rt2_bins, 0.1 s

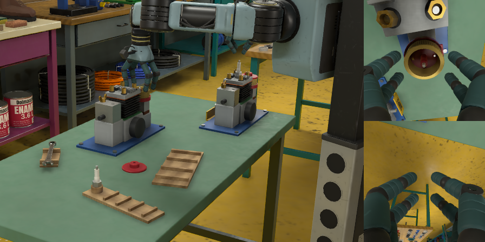R 548 -247 220, 16 -25 -96, 84 54 0, 19, tips 19 -18 131, 19 17 131, -19 17 131, -19 -17 131. L 559 234 154, 1 0 -100, 99 15 1, 65, tips 19 41 131, 19 -40 131, -19 -41 131, -19 41 131. Base. Camera -837 1414 648, 67 -67 -32, -69 -72 3

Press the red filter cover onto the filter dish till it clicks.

0 128 128 128 128 128 128 213 128 128 128 128 128 128 128 128 128 128 128 128 128 128 130 128 128 128 106 128 128 128 128 128 128 128 128 128 128 128 128 128 128 128
